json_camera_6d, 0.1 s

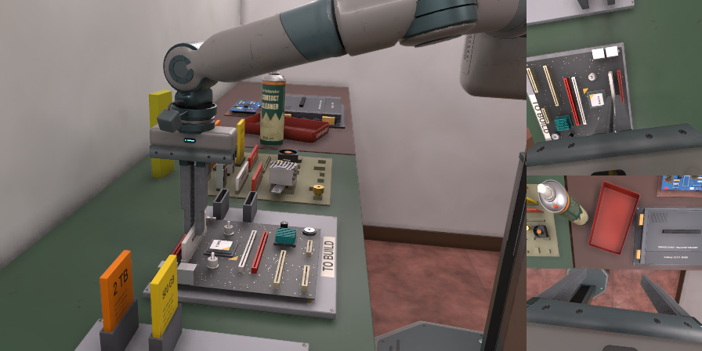R 242 -395 1591, -3 94 33, 27 -31 91, 128. L -113 83 830, -4 94 33, -99 -8 12, 5. Base. Camera 411, 3 -94 -33
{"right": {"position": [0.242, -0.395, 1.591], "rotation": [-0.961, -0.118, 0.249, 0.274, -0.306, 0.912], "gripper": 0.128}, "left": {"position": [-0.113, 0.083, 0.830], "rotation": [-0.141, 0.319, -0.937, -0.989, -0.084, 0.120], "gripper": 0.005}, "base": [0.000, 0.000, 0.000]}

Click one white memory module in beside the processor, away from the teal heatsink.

{"right": {"position": [0.242, -0.394, 1.592], "rotation": [-0.961, -0.117, 0.250, 0.274, -0.306, 0.912], "gripper": 0.128}, "left": {"position": [-0.114, 0.082, 0.830], "rotation": [-0.141, 0.319, -0.937, -0.989, -0.083, 0.120], "gripper": 0.020}, "base": [0.000, 0.000, 0.000]}
